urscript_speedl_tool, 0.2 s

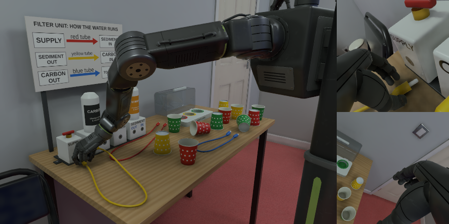R 540 -155 1241, 0 100 0, -55 0 84, 81, tips 13 -10 103, 18 89 104, 3 90 105, -11 90 102, -24 88 86. L -296 396 771, -21 96 18, 79 6 61, 24, tips 13 -21 105, 20 -58 105, 6 -58 105, -9 -34 55, -18 -33 50. Base. Camera 418, 0 27 96, 100 -1 0

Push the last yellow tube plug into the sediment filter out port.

speedl(in_tool([0.000, 0.000, 0.000, 0.00, 0.00, 0.00]), a=5) # right
rq_move(0) # right
set_thumb([0.000, 0.000, 0.000]) # right
set_index([0.000, 0.000, 0.000]) # right
set_middle([0.000, 0.000, 0.000]) # right
set_ring([0.000, 0.000, 0.000]) # right
set_little([0.000, 0.000, 0.000]) # right
speedl(in_tool([-0.008, 0.000, 0.022, 0.00, 0.00, 0.00]), a=5) # left
rq_move(180) # left
set_thumb([0.000, 0.000, 0.000]) # left
set_index([0.000, 0.000, 0.000]) # left
set_middle([0.000, 0.000, 0.000]) # left
set_ring([0.000, 0.000, 0.000]) # left
set_little([0.000, 0.000, 0.000]) # left
set_base([0.000, 0.000, 0.00])
